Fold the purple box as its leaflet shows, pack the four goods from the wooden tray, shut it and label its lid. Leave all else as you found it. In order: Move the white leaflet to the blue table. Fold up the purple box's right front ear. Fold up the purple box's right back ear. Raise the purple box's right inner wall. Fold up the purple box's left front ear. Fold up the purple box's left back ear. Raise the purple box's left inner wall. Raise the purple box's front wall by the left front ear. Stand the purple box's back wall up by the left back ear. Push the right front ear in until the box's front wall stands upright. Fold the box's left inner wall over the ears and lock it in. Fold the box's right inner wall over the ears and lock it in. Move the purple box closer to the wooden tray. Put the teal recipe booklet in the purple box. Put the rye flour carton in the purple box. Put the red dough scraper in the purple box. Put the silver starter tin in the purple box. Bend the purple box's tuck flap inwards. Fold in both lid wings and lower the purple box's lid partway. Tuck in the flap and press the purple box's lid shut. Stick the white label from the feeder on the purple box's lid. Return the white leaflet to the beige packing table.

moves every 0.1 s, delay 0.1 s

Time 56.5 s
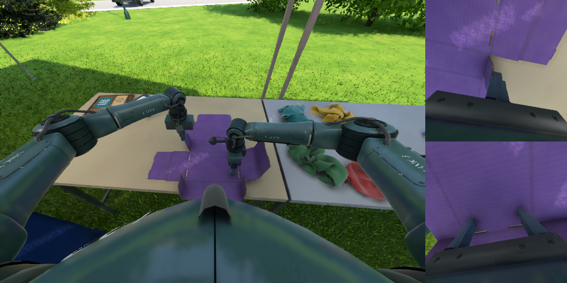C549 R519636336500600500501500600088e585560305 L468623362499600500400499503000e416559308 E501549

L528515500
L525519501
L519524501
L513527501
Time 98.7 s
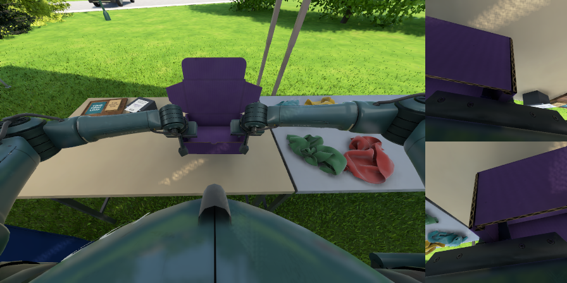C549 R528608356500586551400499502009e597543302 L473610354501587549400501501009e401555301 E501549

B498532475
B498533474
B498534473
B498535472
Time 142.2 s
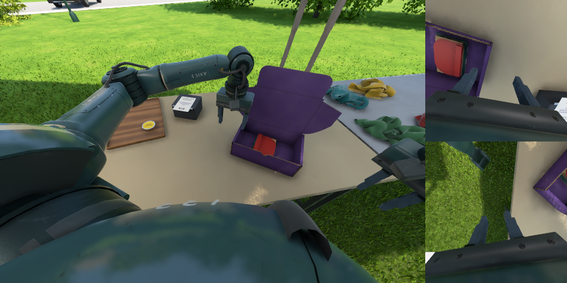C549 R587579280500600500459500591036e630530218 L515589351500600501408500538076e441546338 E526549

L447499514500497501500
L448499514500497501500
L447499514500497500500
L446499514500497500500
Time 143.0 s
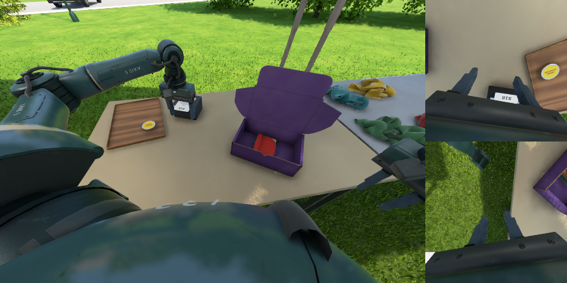C549 R587579280500600500459500591036e630530218 L467589364500600500404500529076e404543323 E526549

L447499514500497501500
L447499514500497501500
L448500513500497500500
L454507512500497500500
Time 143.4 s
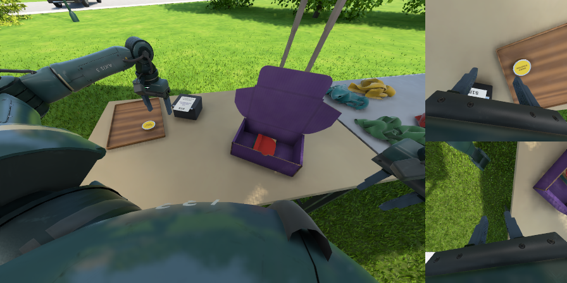C549 R587579280500600500459500591036e630530218 L444588370500600500403500525076e394541314 E526549

L461517510501497501500
L473532507501497501500
L484541503500497500500
L493529501500498500500
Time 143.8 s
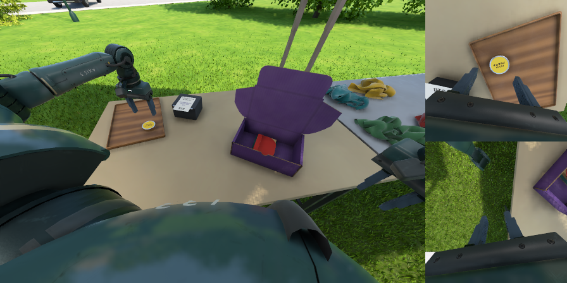C549 R587579280500600500459500591036e630530218 L427596375500600500402500520076e389541309 E526549

hold
hold
L500499500
L500501500500500500497
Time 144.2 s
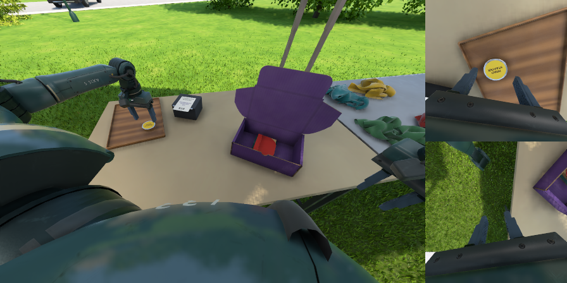C549 R587579280500600500459500591036e630530218 L425603375500600500402500519076e389542309 E526549

L500508500
L501516500
L501519500
L500518499
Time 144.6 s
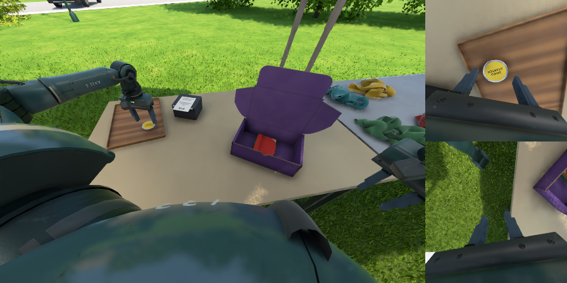C549 R587579280500600500459500591036e630530218 L425607375500600500402500519073e389542309 E526549

L500514500
L500510500
L500505500
hold
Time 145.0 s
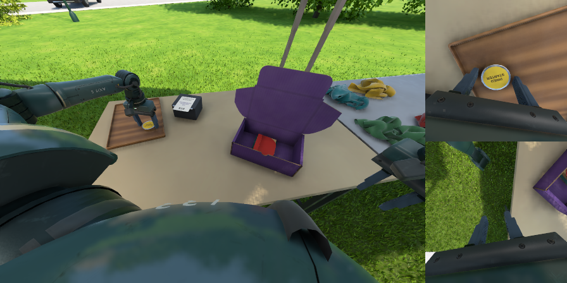C549 R587579280500600500459500591036e630530218 L425613375500600500402500519073e390544309 E526549

hold
L500500500500500500497
hold
L500500500500500500497
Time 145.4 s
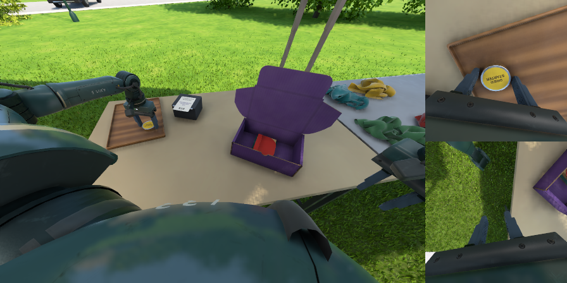C549 R587579280500600500459500591036e630530218 L425614375500600500402500519070e390544309 E526549

hold
L500500500500500500497
hold
L500500500500500500497
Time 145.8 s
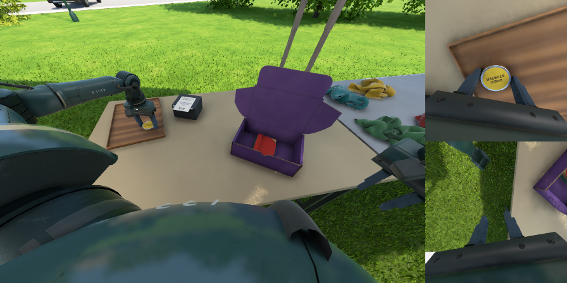C549 R587579280500600500459500591036e630530218 L425614375500600500402500519064e390544309 E526549

hold
L500500500500500500497
hold
L500500500500500500497
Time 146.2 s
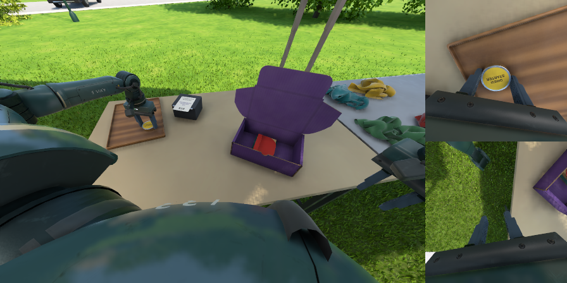C549 R587579280500600500459500591036e630530218 L425614375500600500402500519058e390544309 E526549

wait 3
L500484500
L500468500
L501461500
L504462499500499500500
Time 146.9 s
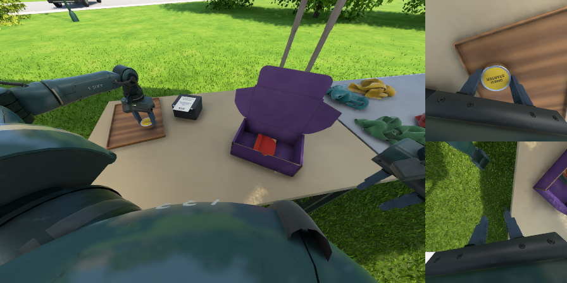C549 R587579280500600500459500591036e630530218 L425605375500600500402500519058e389542309 E526549

L516461497500494500500
L530462494500488500500e506494509
L540476491499486500500
L546490489499485500500
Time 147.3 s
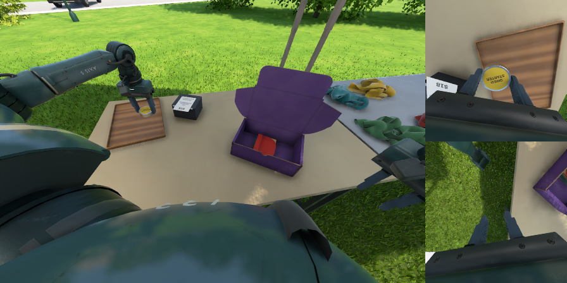C549 R587579280500600500459500591036e630530218 L432590373500600501400500509058e390540310 E526549

L551499487500484500500
L555501486500484499500
L556502485500484499500
L556502485500484500500
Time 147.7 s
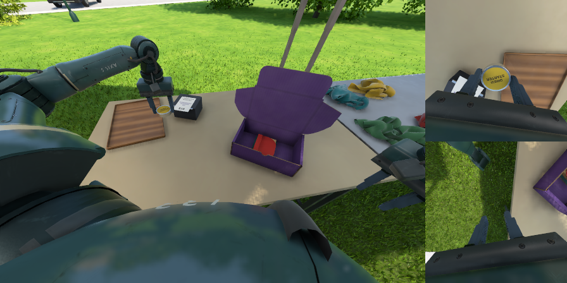C549 R587579280500600500459500591036e630530218 L454588367500600500401500486058e398542318 E526549

L556502485499484500500e532504523
L556502485500485499500e534501522
L556501485500485499500e536504520
L556501485500484499500
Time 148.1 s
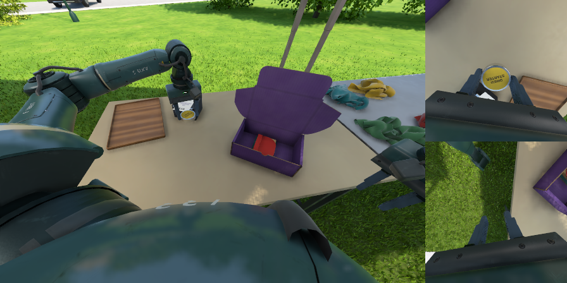C549 R587579280500600500459500591036e630530218 L479588361499600500407500463058e411544328 E526549

L556502485500484500500
L555502485500484500500
L555502485500484499500
L555502485500484499500
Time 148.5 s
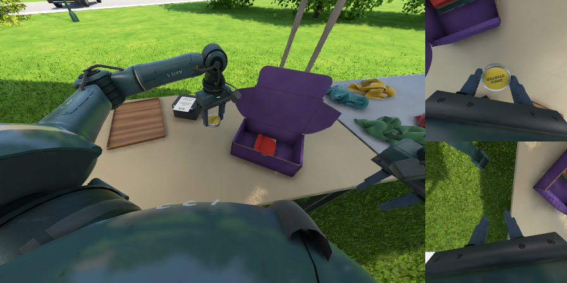C549 R587579280500600500459500591036e630530218 L504589354499600500419500442058e431546336 E526549

L555501485500485500500
L556501486500485500500
L555502485500484499500
L553502484500484499500
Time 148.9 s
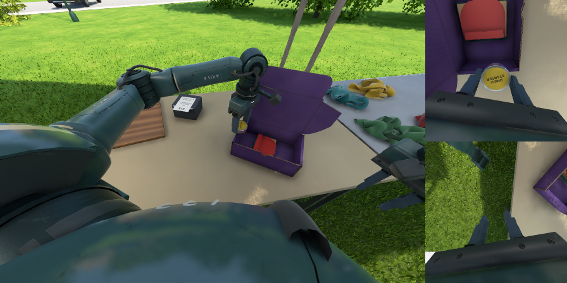C549 R587579280500600500459500591036e630530218 L528590347499600500435500424058e455547338 E526549

L554503483500485499500
L552504483500486500500
L532503489501491500500
hold
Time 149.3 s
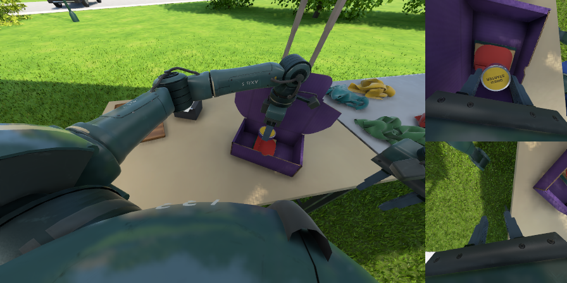C549 R587579280500600500459500591036e630530218 L552591339499600500454499411058e478547333 E526549

L499500501500500499500
hold
L500502501
L501516503
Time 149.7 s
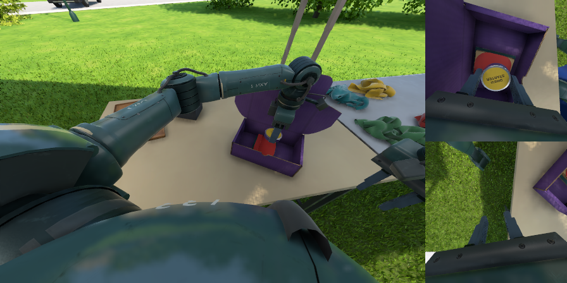C549 R587579280500600500459500591036e630530218 L554591338500600500457500410058e480547332 E526549

L501530505
L501534503
L500529501
L500521500
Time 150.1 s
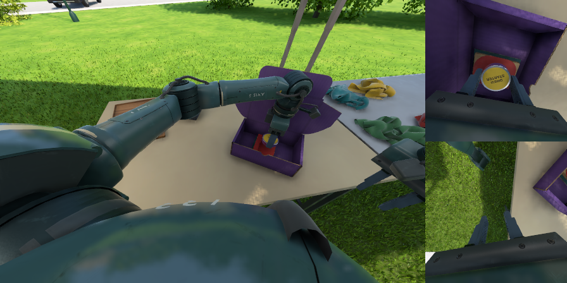C549 R587579280500600500459500591036e630530218 L555602340500600500457500410058e480551331 E526549

L500514500500500500514
L500507500
hold
hold
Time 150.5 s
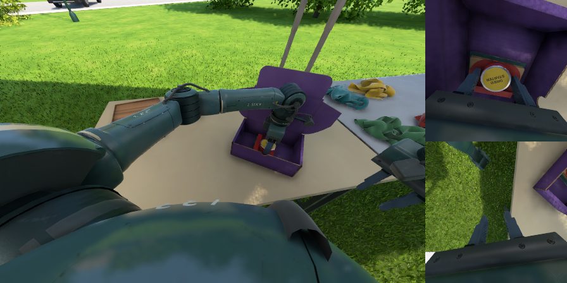C549 R587579280500600500459500591036e630530218 L555609340500600500457500410070e480554330 E526549

hold
hold
L499477498
L498455497500500500468
L494450498
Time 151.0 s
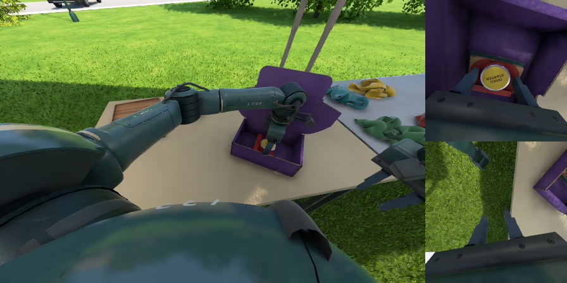C549 R587579280500600500459500591036e630530218 L555602339500600500456500410072e480550332 E526549

L487457500
L474466505
L463473509e464486512
L457477511e458485511
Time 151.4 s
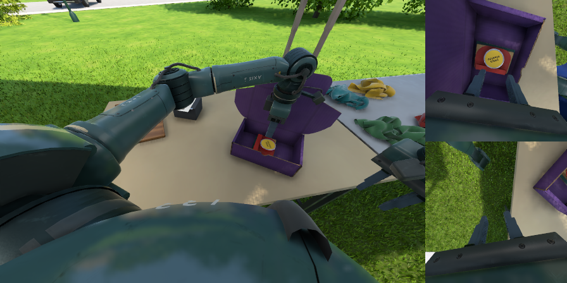C549 R587579280500600500459500591036e630530218 L548586340500600500456500410040e474544335 E526549

L454479512e457484509
Re500502500 L454480512500500500500e455480506
L454480512e454482502
L454479512e457486499
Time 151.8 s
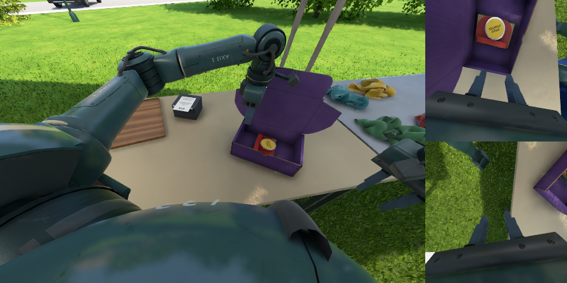C549 R587579280500600500459500591036e630530218 L528576345500600501456501410040e454536339 E526549

L457482511e460484496
L474489507
L492496502
hold
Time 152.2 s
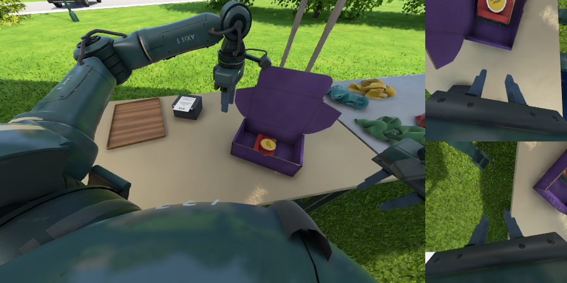C549 R587579280500600500459500591036e630530218 L511569350500600501456501410040e439530338 E526549

hold
R504493519500508502500 L502496509
R508486539500516505500 L505491519
R510484546500519506500 L506489522501500500500
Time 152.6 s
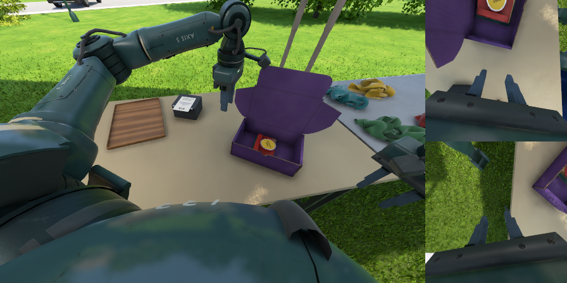C549 R588577283499600500464499593036e630530220 L512568351500600501456500410040e439530338 E526549

R510484545500519506500 L505489521
R510483545501519506500e491491530 L505488521501500499500
R509484546501518505500 L506489521
R510484546501519505500 L506490521501500499500
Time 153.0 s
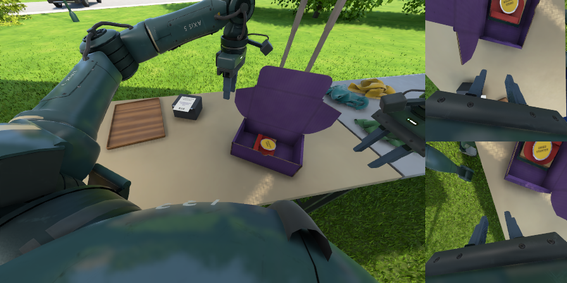C549 R592570303489599501492498600036e627527233 L514563361500600501456501410040e444527338 E526549

R510484545500519506500 L506490520
R510484545500519506500 L506490518501500500500
R510484546501519505500 L507491517501500500497
R510485543501517505500 L509492514502500500500
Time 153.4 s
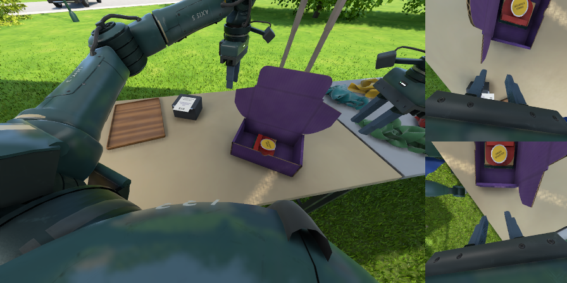C549 R596563324481598505521499598036e620524248 L517558369501600502456502410040e451524338 E526549

R508486538501515504500 L513493510502500501500
R505492523501510502500 L524495502502499503500
L534498493503499505493
L541501485504500506500
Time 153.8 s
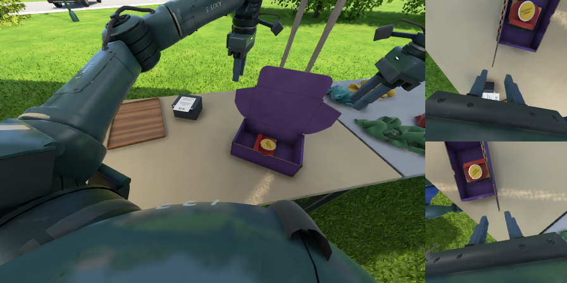C549 R599557339476597510542501591036e612522260 L526555373498600505457503410033e466521335 E526549

R501500500 L542502482504500507500
L542502481503500507500
L539502481503500506477
L524502488503500503500
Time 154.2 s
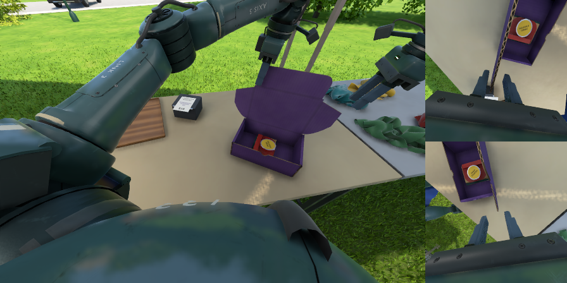C549 R600558339477597511542500591036e612522260 L542556366489599509457503410030e482519330 E526549

L508501496502500500500
L500500501502500499500
L499500500503500498500
L499500498508500496500
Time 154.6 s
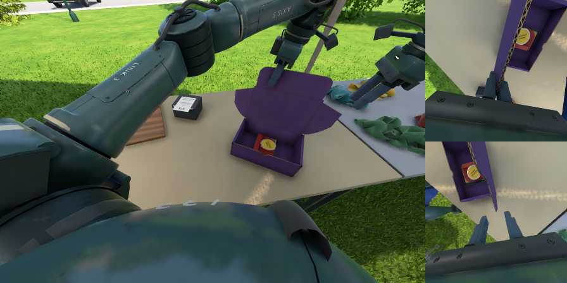C549 R600558339477597511542500591036e612522260 L548556363486598513457506410005e489519326 E526549

L498500495514500494500
L497500494516500492500
L497501494516500492500
L497501495516500492500
